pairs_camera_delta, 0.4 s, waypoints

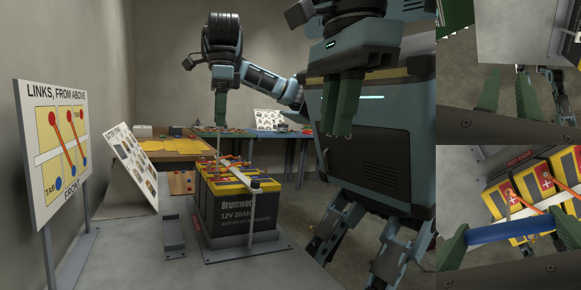R 4 -64 515, -4 98 19, -5 -19 98, 99. L 168 -28 293, -5 98 19, -11 -20 97, 20. Base. Camera 352, 5 -98 -19

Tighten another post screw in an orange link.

R: position x=+0 y=+2 z=+0 rotation rx=-2.1 ry=+43.6 rz=+8.6 grip=-10 | L: position x=+0 y=+0 z=+0 | base forward=+0 left=+0 turn_left=+0.0
